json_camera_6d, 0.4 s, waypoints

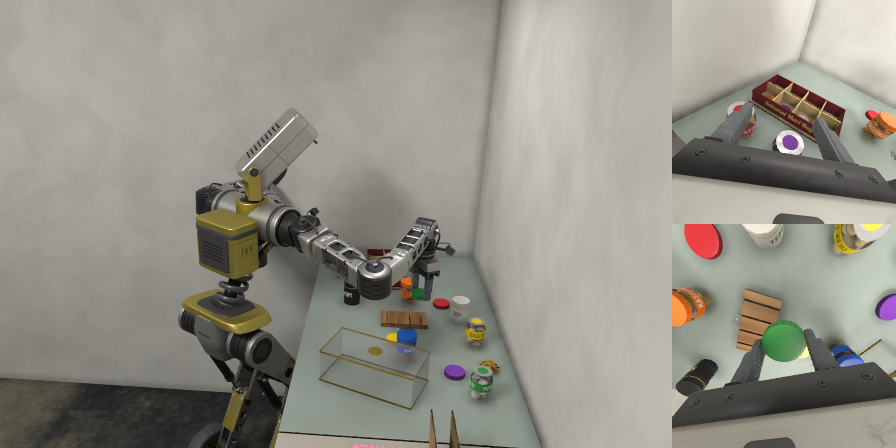R 260 209 1742, -1 94 35, 44 32 -84, 55. L 15 62 2114, 84 19 50, 43 32 -85, 84. Base. Camera 938, 2 -94 -35
{"right": {"position": [0.260, 0.209, 1.742], "rotation": [0.898, -0.144, 0.415, 0.439, 0.322, -0.839], "gripper": 0.055}, "left": {"position": [0.015, 0.062, 2.114], "rotation": [0.324, -0.927, -0.187, 0.428, 0.320, -0.845], "gripper": 0.084}, "base": [0.000, 0.000, 0.000]}

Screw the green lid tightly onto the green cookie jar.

{"right": {"position": [0.260, 0.208, 1.743], "rotation": [0.898, -0.143, 0.415, 0.439, 0.320, -0.840], "gripper": 0.045}, "left": {"position": [0.014, 0.062, 2.115], "rotation": [0.324, -0.927, -0.188, 0.427, 0.320, -0.846], "gripper": 0.084}, "base": [0.000, 0.000, -0.115]}
